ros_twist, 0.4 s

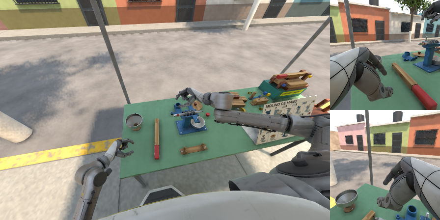R 565 -189 302, 16 67 -72, 93 14 34, 20, tips 14 25 134, 17 76 135, 7 46 80, -11 43 71. L 425 124 121, 17 -67 -72, -93 12 -34, 20, tips 14 -25 134, 17 -76 135, 7 -47 80, -10 -43 71. Base. Head -12 49. Camera 130 -16 758, 64 -13 -75, -20 -98 0

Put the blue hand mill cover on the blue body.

right_twist: {linear: {x: 0.000, y: -0.001, z: 0.000}, angular: {x: 0.00, y: 0.00, z: 0.00}}
right_gripper: {position: 0.027}
right_thumb: {thumb_x: -0.003, thumb_y: -0.020, thumb_z: 0.004}
right_index: {index_x: 0.004, index_y: 0.023, index_z: 0.005}
right_middle: {middle_x: -0.001, middle_y: 0.003, middle_z: 0.027}
right_ring: {ring_x: 0.000, ring_y: 0.000, ring_z: 0.000}
left_twist: {linear: {x: 0.000, y: 0.000, z: 0.000}, angular: {x: 0.00, y: 0.00, z: 0.00}}
left_gripper: {position: 0.020}
left_thumb: {thumb_x: 0.000, thumb_y: 0.000, thumb_z: 0.000}
left_index: {index_x: 0.000, index_y: 0.000, index_z: 0.000}
left_middle: {middle_x: 0.000, middle_y: 0.000, middle_z: 0.000}
left_ring: {ring_x: 0.000, ring_y: 0.000, ring_z: 0.000}
cmd_vel: {linear: {x: 0.000, y: 0.000}, angular: {z: 0.000}}
head: {pan: 0.00, tilt: 0.00}
